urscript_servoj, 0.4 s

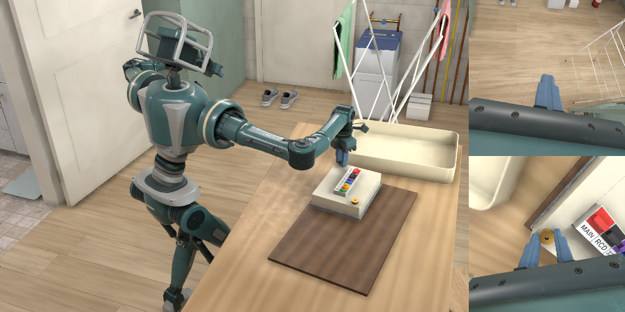R joints 47 85 -45 98 -94 93 33, 390 -499 85, 0 -1 -100, -37 -93 0, 24. L joints 77 67 -74 106 52 -61 -128, 586 353 154, 73 6 -68, 10 -99 2, 0. Torso joints 363. Base. Camera -1037 -1394 1173, 59 61 -53, 70 -72 -5
servoj([0.8172, 1.4789, -0.7771, 1.7022, -1.6343, 1.6170, 0.5772]) # right
rq_move(198) # right
servoj([1.3417, 1.1749, -1.2994, 1.8498, 0.8995, -1.0662, -2.2332]) # left
rq_move(255) # left
set_torso([0.363])
set_base([0.000, 0.000, 0.0000])

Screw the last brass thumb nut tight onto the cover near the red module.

servoj([0.7968, 1.4803, -0.7564, 1.7040, -1.6337, 1.6144, 1.5690]) # right
rq_move(220) # right
